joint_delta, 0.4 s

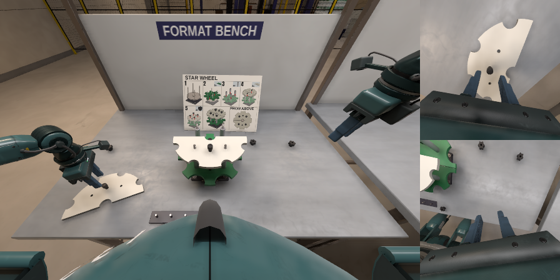R joints 106 78 -83 120 -77 101 19, 371 -331 307, 12 6 -99, 41 -91 0, 34. L joints 101 81 -122 109 -95 69 -39, 374 412 78, 0 -1 -100, -93 -38 0, 40. Torso joints 414. Base. Head 0 45. Camera 110 0 544, 71 0 -71, 0 -100 0

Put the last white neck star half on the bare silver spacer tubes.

R500498500497500502496500 L490495497495497487501500 B500500500 E500499
